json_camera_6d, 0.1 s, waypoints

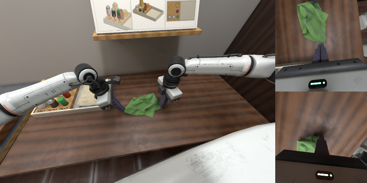R 141 77 569, -2 66 75, 37 70 -61, 0. L -89 90 533, 34 58 74, 16 74 -65, 2. Base. Head -19 49. Camera 1305, 0 -66 -75
{"right": {"position": [0.141, 0.077, 0.569], "rotation": [0.929, -0.268, 0.256, 0.370, 0.701, -0.610], "gripper": 0.000}, "left": {"position": [-0.089, 0.090, 0.533], "rotation": [0.927, -0.339, -0.159, 0.158, 0.741, -0.653], "gripper": 0.002}, "base": [0.000, 0.000, 0.000], "head": [-0.329, 0.850]}

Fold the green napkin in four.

{"right": {"position": [0.141, 0.078, 0.571], "rotation": [0.929, -0.263, 0.262, 0.370, 0.699, -0.612], "gripper": 0.000}, "left": {"position": [-0.089, 0.090, 0.533], "rotation": [0.927, -0.339, -0.159, 0.159, 0.741, -0.653], "gripper": 0.005}, "base": [0.000, 0.000, 0.000], "head": [-0.327, 0.850]}
